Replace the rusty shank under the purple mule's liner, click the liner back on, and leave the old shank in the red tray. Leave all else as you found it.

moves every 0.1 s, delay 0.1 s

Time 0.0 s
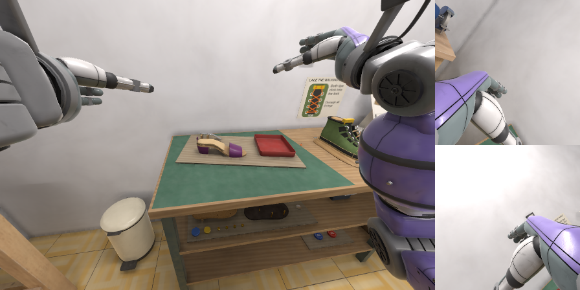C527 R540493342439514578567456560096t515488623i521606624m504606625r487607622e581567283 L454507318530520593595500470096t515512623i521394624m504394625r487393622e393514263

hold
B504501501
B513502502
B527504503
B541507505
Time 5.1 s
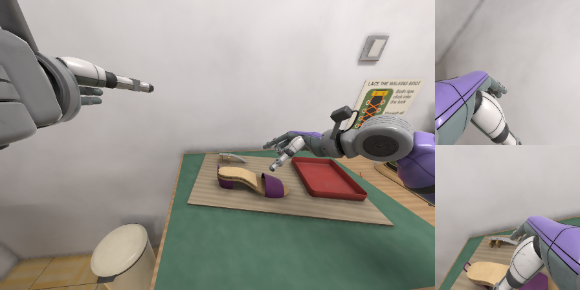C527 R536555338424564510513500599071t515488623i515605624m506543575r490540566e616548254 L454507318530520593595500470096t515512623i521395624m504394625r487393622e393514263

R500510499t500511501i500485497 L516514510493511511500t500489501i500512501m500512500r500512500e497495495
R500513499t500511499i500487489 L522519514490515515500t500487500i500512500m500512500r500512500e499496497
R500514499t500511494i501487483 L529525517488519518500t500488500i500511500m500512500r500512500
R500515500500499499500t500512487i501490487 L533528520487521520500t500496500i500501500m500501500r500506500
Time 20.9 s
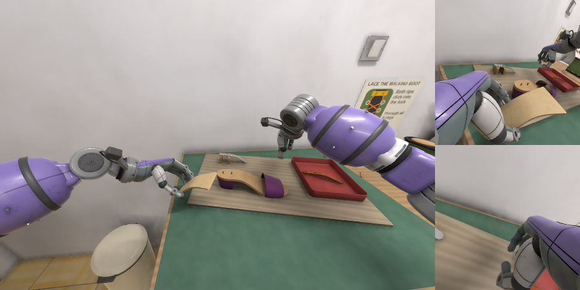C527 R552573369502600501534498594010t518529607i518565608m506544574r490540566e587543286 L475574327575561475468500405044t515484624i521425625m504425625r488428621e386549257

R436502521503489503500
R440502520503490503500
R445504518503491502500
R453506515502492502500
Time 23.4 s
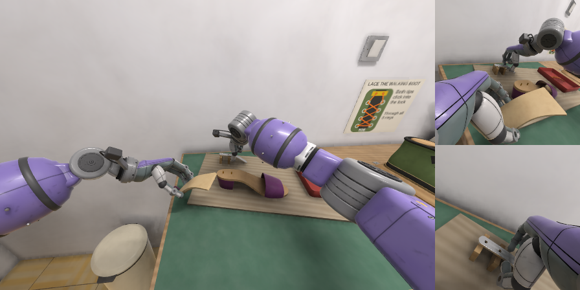C527 R515584381497600506514494599007t517531607i518562608m506544574r490540566e561548296 L475574327575561475468500405044t514484624i521425625m504425625r487428621e386549257

Ri500495500
Rt500498499i500499499
Rt501500498i501497498m500500499r500500499
Rt501503497i501496497m500500497r500500497 Lt502479496
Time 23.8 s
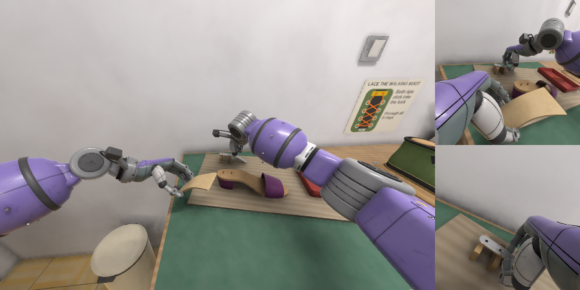C527 R515584381497600506514494599006t517531606i518560608m506544574r490540565e561548296 L475574327575561475468500405044t514484624i521425625m504425625r487428621e386549257

hold
Rt500504499i501496499m500500497r500500497
Rm500500497r500500497
Ri500495499m500500497
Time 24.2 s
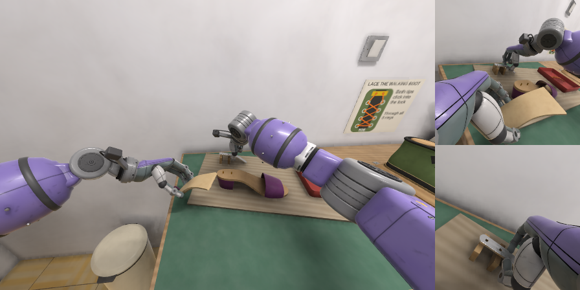C527 R515584381497600506514494599004t518533606i519560608m506544570r490541561e561548296 L475574327575561475468500405044t515484624i521425625m504425625r488428621e386549257

R500499500t500504498i500495498m500500497r500500497
R500498500m500500497
R500495500m500500497r500501497
R500489500
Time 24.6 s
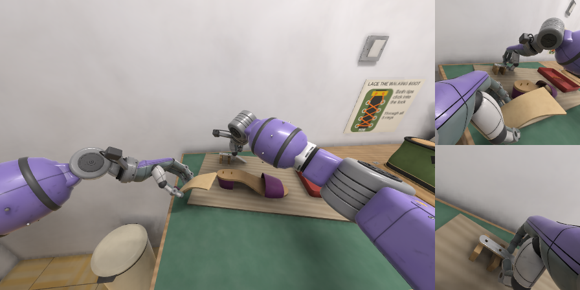C527 R515584381497600506514495599004t518533606i518559608m507544566r490541558e561548296 L475574327575561475468500405044t515484624i521425625m504425625r488428621e386549257

R500483499m500501497r500501498
R500479494
R500477488500500499500
R500482476500500498500t500503499r500501499e515492498
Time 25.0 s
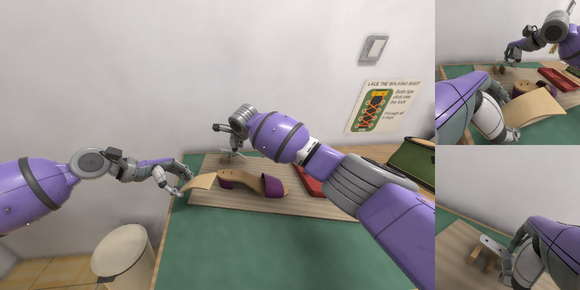C527 R515576379497600506514494599004t518533606i518559608m507545563r490542556e563545296 L475574327575561475468500405044t515484624i521425625m504425625r488428621e386549257

R499488465499500498500
R500494454499500497500
R500498450499500496500
R500500449498500496500
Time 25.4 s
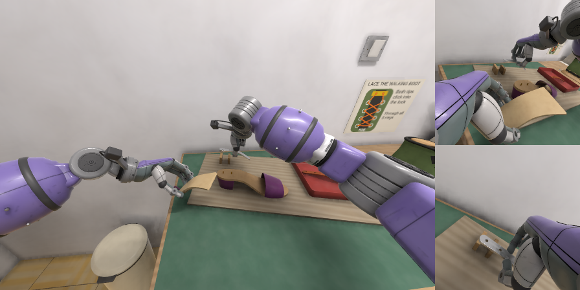C527 R515572365501600506513494599004t518533606i518559608m507545563r490543556e572545293 L475574327575561475468500405044t515484624i521425625m504425625r488428621e386549257

R500502453498500497500e515501494
R500504462498500497500
R500506474
R499507486
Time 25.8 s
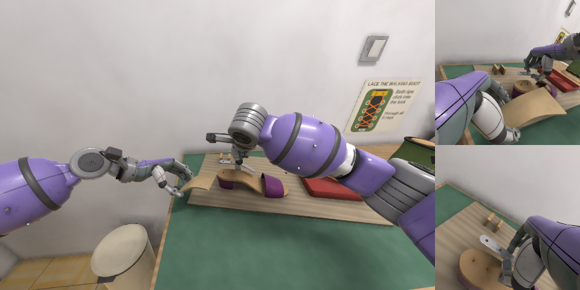C527 R515573347505600506513494599004t518533606i518559608m507545563r490543556e577546291 L475574327575561475468500405044t515484624i521425625m504425625r488428621e386549257

R499506495
R500503499
hold
hold
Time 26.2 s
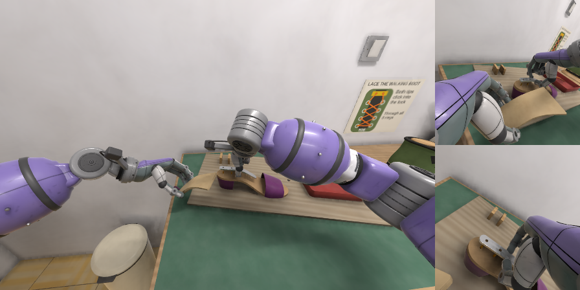C527 R515575345505600504513495599004t518533606i518559608m507545563r490543556e578547291 L475574327575561475468500405044t515484624i521425625m504425625r488428621e386549257

R500500500
hold
R500502500
R500503499
R500505499501499500500
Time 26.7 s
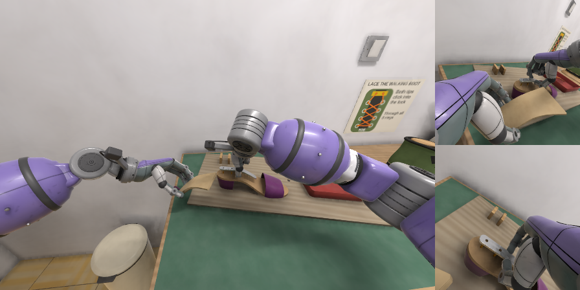C527 R515576345505600504513495599004t518533606i518559608m507545563r490543556e578548291 L475574327575561475468500405044t515484624i521425625m504425625r488428621e386549257

R500506499
R500506500
R500506500
R500505500
